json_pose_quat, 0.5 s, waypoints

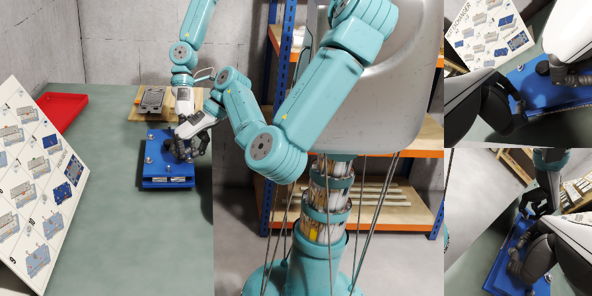R 418 31 61, 0 0 -100, -11 99 0, 1, tips 19 34 107, 18 57 109, 6 44 63. L 390 153 60, 1 0 -100, -82 -57 -1, 1, tips 17 -35 107, 19 -58 109, 6 -44 63. Base. Camera 233 1105 635, 7 -87 -49, -99 -11 5
{"right": {"position": [0.418, 0.031, 0.061], "rotation": [0.001, 0.057, -0.998, -0.002], "gripper": 0.001, "thumb": [0.019, 0.034, 0.107], "index": [0.018, 0.057, 0.109], "middle": [0.006, 0.044, 0.063]}, "left": {"position": [0.390, 0.153, 0.060], "rotation": [0.002, -0.887, 0.462, -0.003], "gripper": 0.001, "thumb": [0.017, -0.035, 0.107], "index": [0.019, -0.058, 0.109], "middle": [0.006, -0.044, 0.063]}, "base": [0.000, 0.000, 0.000]}

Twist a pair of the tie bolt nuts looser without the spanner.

{"right": {"position": [0.417, 0.030, 0.060], "rotation": [-0.002, 0.150, -0.989, 0.002], "gripper": 0.000, "thumb": [0.019, 0.055, 0.092], "index": [0.023, 0.035, 0.091], "middle": [0.006, 0.045, 0.063]}, "left": {"position": [0.388, 0.155, 0.059], "rotation": [0.002, -0.924, 0.382, -0.002], "gripper": 0.000, "thumb": [0.021, -0.056, 0.092], "index": [0.023, -0.037, 0.094]}}
